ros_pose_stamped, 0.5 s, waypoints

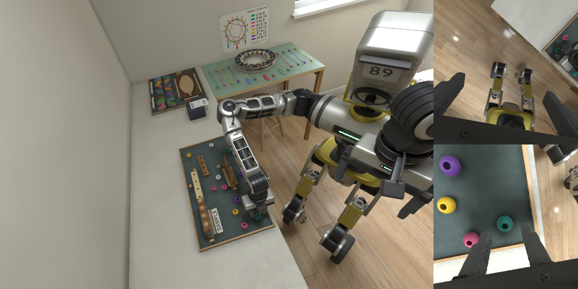R 422 -132 64, 0 0 -100, -89 45 0, 42. L 382 130 467, 0 0 -100, 0 -100 0, 110. Base. Camera 719 132 891, -38 -58 -72, -73 66 -15
right_pose: {position: {x: 0.4217, y: -0.1317, z: 0.0638}, orientation: {x: 0.523, y: -0.852, z: 0.001, w: 0.000}}
right_gripper: {position: 0.0416}
left_pose: {position: {x: 0.3817, y: 0.1300, z: 0.4666}, orientation: {x: 1.000, y: 0.000, z: 0.001, w: 0.000}}
left_gripper: {position: 0.1100}
base: {forward: 0.0000, left: 0.0000, turn_left: 0.000}

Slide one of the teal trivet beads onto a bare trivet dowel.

right_pose: {position: {x: 0.4236, y: -0.1320, z: 0.0267}, orientation: {x: 0.523, y: -0.853, z: 0.001, w: 0.000}}
left_pose: {position: {x: 0.3818, y: 0.1301, z: 0.4665}, orientation: {x: 1.000, y: 0.000, z: 0.000, w: 0.000}}
base: {forward: -0.0002, left: 0.0000, turn_left: 0.000}
